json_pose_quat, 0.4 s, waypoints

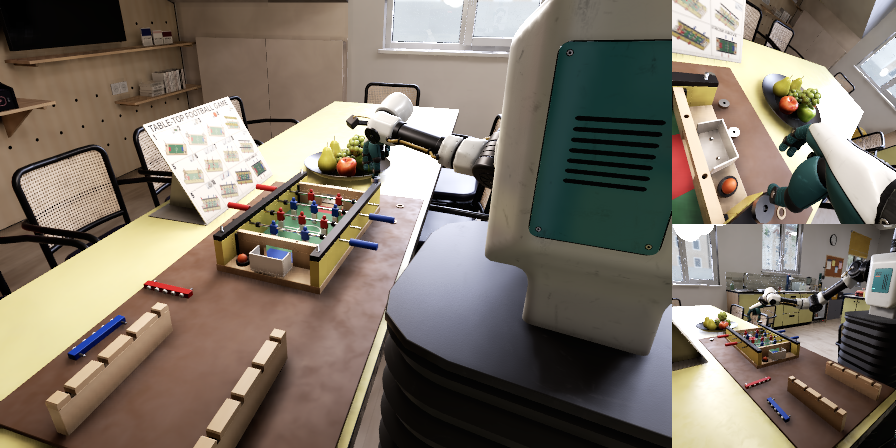R 490 -627 871, 3 -4 -100, 65 -76 5, 50, tips 16 18 124, 24 82 125, 6 83 125, -10 40 66, -21 39 60. Base. Camera 30 463 1286, 42 -79 -45, -88 -47 0
{"arm": {"position": [0.490, -0.627, 0.871], "rotation": [0.024, 0.938, 0.344, 0.008], "gripper": 0.050, "thumb": [0.016, 0.018, 0.124], "index": [0.024, 0.082, 0.125], "middle": [0.006, 0.083, 0.125], "ring": [-0.010, 0.040, 0.066], "little": [-0.021, 0.039, 0.060]}, "base": [0.000, 0.000, 0.000]}

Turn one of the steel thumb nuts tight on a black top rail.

{"arm": {"position": [0.471, -0.616, 0.871], "rotation": [0.024, 0.939, 0.344, 0.009], "gripper": 0.056, "thumb": [0.013, 0.011, 0.124], "middle": [0.006, 0.082, 0.125], "ring": [-0.010, 0.040, 0.065], "little": [-0.021, 0.039, 0.059]}}
